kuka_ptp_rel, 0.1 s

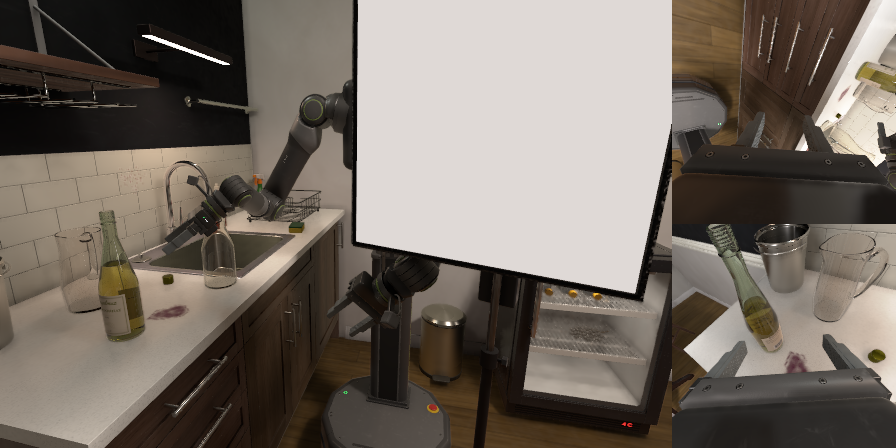R joints 4 29 110 -15 -81 -121, 513 -493 1103, 53 -63 -57, -78 -62 -5, 110. L joints 35 -7 52 43 -86 17, 547 -37 972, -14 -71 -69, 20 -70 68, 55. Torso joints 936. Camera 1213 132 1359, -94 -26 -24, -26 96 -1

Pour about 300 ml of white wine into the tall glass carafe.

R: PTP_REL {A1 1.68, A2 -2.41, A3 -5.68, A4 -4.86, A5 4.62, A6 1.33}
L: PTP_REL {A1 -0.04, A2 -0.04, A3 0.10, A4 -0.06, A5 -0.03, A6 0.04}
